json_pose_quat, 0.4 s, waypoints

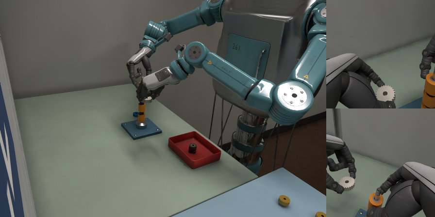R 491 -127 188, 0 50 -87, 100 1 0, 14, tips 15 27 124, 17 68 126, 6 44 63. L 516 -39 174, 1 -50 -87, -100 -1 0, 18, tips 15 -23 124, 15 -69 125, 6 -44 65. Base. Camera 892 663 514, -48 -76 -43, -86 51 6
{"right": {"position": [0.491, -0.127, 0.188], "rotation": [0.183, -0.680, -0.686, -0.182], "gripper": 0.014, "thumb": [0.015, 0.027, 0.124], "index": [0.017, 0.068, 0.126], "middle": [0.006, 0.044, 0.063]}, "left": {"position": [0.516, -0.039, 0.174], "rotation": [0.181, 0.687, -0.679, 0.184], "gripper": 0.018, "thumb": [0.015, -0.023, 0.124], "index": [0.015, -0.069, 0.125], "middle": [0.006, -0.044, 0.065]}, "base": [0.000, 0.000, 0.000]}

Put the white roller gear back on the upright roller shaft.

{"right": {"position": [0.490, -0.175, 0.187], "rotation": [0.179, -0.669, -0.699, -0.179], "gripper": 0.021, "thumb": [0.015, 0.021, 0.124], "index": [0.016, 0.073, 0.126], "middle": [0.006, 0.043, 0.072]}, "left": {"position": [0.503, -0.086, 0.249], "rotation": [0.182, 0.687, -0.679, 0.184], "gripper": 0.003, "thumb": [0.016, -0.029, 0.123], "index": [0.016, -0.063, 0.124]}}
